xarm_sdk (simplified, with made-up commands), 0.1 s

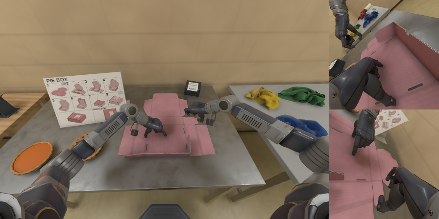R 574 -168 80, 18 -1 -98, 56 82 9, 30, tips 16 16 109, 16 77 107, 6 43 74, -10 40 66, -22 39 60. L 496 49 13, 1 -1 -100, -8 100 -1, 71, tips 15 13 122, 15 -103 124, 6 -44 74, -10 -40 66, -22 -39 60. Base. Head 0 45. Camera 112 -1 613, 71 0 -71, 0 -100 0
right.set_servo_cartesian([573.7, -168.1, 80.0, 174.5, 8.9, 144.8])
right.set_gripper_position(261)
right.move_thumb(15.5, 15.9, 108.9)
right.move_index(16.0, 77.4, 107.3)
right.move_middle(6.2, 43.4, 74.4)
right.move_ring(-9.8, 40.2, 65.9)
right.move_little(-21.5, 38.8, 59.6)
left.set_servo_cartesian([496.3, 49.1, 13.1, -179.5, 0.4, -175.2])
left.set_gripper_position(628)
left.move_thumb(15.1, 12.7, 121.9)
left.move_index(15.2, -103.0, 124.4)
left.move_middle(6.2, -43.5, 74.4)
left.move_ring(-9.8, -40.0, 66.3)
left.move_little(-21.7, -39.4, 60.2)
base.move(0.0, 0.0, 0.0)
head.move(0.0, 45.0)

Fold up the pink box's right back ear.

right.set_servo_cartesian([604.4, -183.5, 66.3, 174.0, 11.5, 150.2])
right.set_gripper_position(268)
right.move_thumb(15.5, 15.2, 107.2)
right.move_index(15.9, 78.2, 107.4)
right.move_middle(6.2, 43.7, 74.6)
right.move_ring(-9.9, 40.1, 66.0)
right.move_little(-21.4, 38.8, 59.8)
left.set_servo_cartesian([494.2, 50.6, 1.5, -180.1, 0.0, -175.6])
left.set_gripper_position(497)
left.move_thumb(14.2, 7.7, 122.9)
left.move_index(18.1, -91.3, 127.3)
left.move_middle(6.4, -43.1, 74.9)
left.move_ring(-9.9, -40.2, 66.7)
left.move_little(-21.5, -39.5, 60.1)
